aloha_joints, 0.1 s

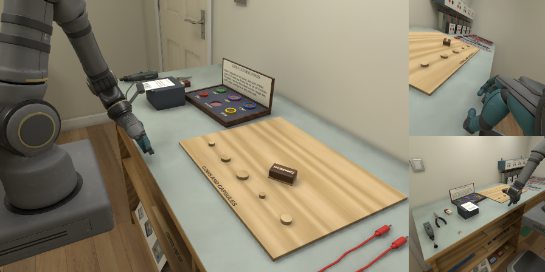R joints -29 16 21 139 129 -63 13, 316 91 17, 42 -4 -91, -9 -100 0, 19, tips 13 17 90, 14 62 91, 5 37 62. Torso joints 527. Base. Camera 147 -595 456, 37 78 -50, 90 -43 0
[-0.503, 0.271, 0.368, 2.418, 2.247, -1.100, 0.223, 0.24, 0.013, 0.017, 0.090, 0.014, 0.062, 0.091, 0.005, 0.037, 0.062, 0.527, 0.000, 0.000, 0.000]

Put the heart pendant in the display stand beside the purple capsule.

[-0.503, 0.273, 0.369, 2.417, 2.247, -1.102, 0.224, 0.24, 0.013, 0.017, 0.090, 0.013, 0.062, 0.091, 0.005, 0.037, 0.063, 0.527, 0.000, 0.015, 0.000]
